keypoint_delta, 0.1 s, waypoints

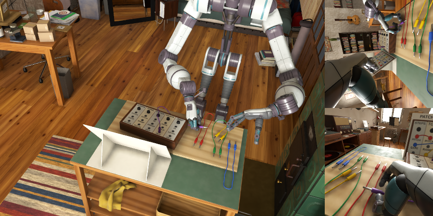R 276 1225 1245, 43 89 -14, -30 0 -95, 12, tips 24 36 133, 26 81 135, 9 54 93. L 432 984 958, -50 53 -69, 81 0 -59, 119, tips 21 14 152, 30 -130 154, 6 -130 154. Base. Camera 2044, 3 66 75, 100 -4 0

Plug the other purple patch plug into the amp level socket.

R505506497498500497501500506t500500500i499500500m500500500 L500500501t500500500i500500500m500500500 B500500500
